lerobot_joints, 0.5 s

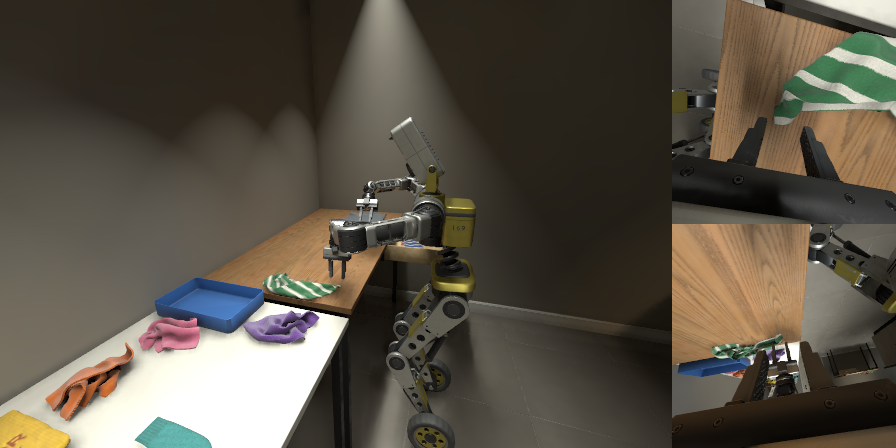R joints 103 72 -100 121 -50 60 -53, 358 -150 1015, -3 71 -71, -100 -4 0, 39. L joints 90 48 -101 114 -97 86 -25, 396 203 876, 0 11 -99, 100 -1 0, 43. Torso joints 383. Base. Camera 42 1211 1430, 32 -90 -29, -95 -32 -3
{"right_j1.pos": 103.4, "right_j2.pos": 72.1, "right_j3.pos": -99.7, "right_j4.pos": 120.9, "right_j5.pos": -50.3, "right_j6.pos": 59.7, "right_j7.pos": -53.5, "right_grip.pos": 36, "left_j1.pos": 90.2, "left_j2.pos": 48.4, "left_j3.pos": -100.6, "left_j4.pos": 114.1, "left_j5.pos": -96.6, "left_j6.pos": 86.1, "left_j7.pos": -24.5, "left_grip.pos": 39, "t1.pos": 382.7, "forward.pos": 0.0, "left.pos": 0.0, "turn_left.pos": 0.0}

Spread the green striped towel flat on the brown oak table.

{"right_j1.pos": 98.2, "right_j2.pos": 86.7, "right_j3.pos": -97.3, "right_j4.pos": 119.7, "right_j5.pos": -35.1, "right_j6.pos": 61.7, "right_j7.pos": -70.5, "right_grip.pos": 36, "left_j1.pos": 86.5, "left_j2.pos": 44.5, "left_j3.pos": -103.6, "left_j4.pos": 111.8, "left_j5.pos": -102.1, "left_j6.pos": 85.1, "left_j7.pos": -21.8, "left_grip.pos": 39, "t1.pos": 382.7, "forward.pos": 0.0, "left.pos": 0.0, "turn_left.pos": 0.0}
